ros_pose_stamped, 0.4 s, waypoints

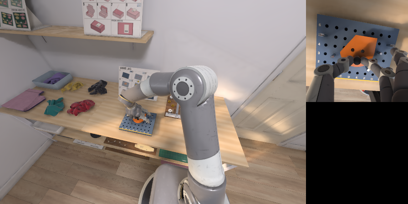R 455 396 83, 21 -4 -98, 10 -99 6, 14, tips 0 -20 175, 30 95 176, 0 18 177, -30 95 176. Base. Camera 19 174 758, 67 15 -72, 21 -98 0
pose: {position: {x: 0.4547, y: 0.3960, z: 0.0829}, orientation: {x: 0.993, y: 0.051, z: 0.102, w: 0.025}}
gripper: {position: 0.0140}
thumb: {thumb_x: 0.0000, thumb_y: -0.0196, thumb_z: 0.1747}
index: {index_x: 0.0303, index_y: 0.0947, index_z: 0.1762}
middle: {middle_x: 0.0000, middle_y: 0.0177, middle_z: 0.1768}
ring: {ring_x: -0.0303, ring_y: 0.0946, ring_z: 0.1762}
base: {forward: 0.0000, left: 0.0000, turn_left: 0.000}

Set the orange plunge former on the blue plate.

pose: {position: {x: 0.4549, y: 0.3961, z: 0.0668}, orientation: {x: 0.993, y: 0.051, z: 0.103, w: 0.025}}
gripper: {position: 0.0002}
thumb: {thumb_x: 0.0000, thumb_y: 0.0073, thumb_z: 0.1610}
index: {index_x: 0.0303, index_y: 0.0946, index_z: 0.1762}
middle: {middle_x: 0.0000, middle_y: -0.0233, middle_z: 0.1538}
ring: {ring_x: -0.0303, ring_y: 0.0946, ring_z: 0.1763}
